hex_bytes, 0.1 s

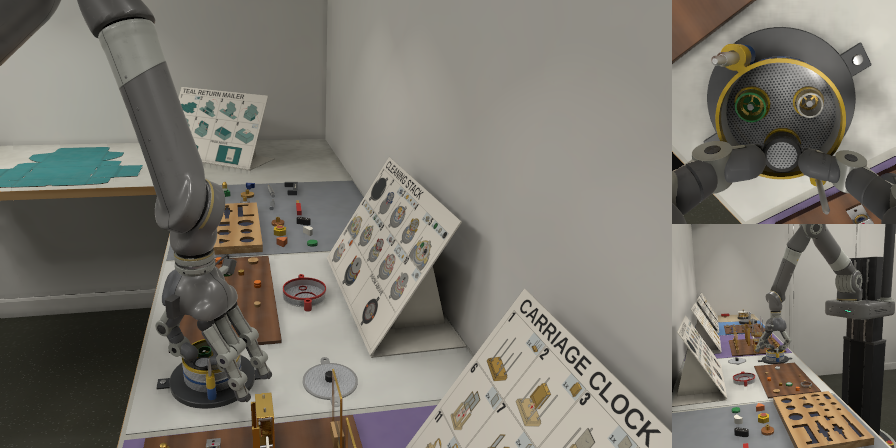R -207 558 745, 0 100 0, 91 0 -43, 24, tips 0 -26 158, 30 98 175, 0 21 160, -30 97 176. Base. Camera 613, 1 38 92, 100 -2 0

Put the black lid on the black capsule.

800800800800800800D4C8007E780080080080080081A801800800800800800800
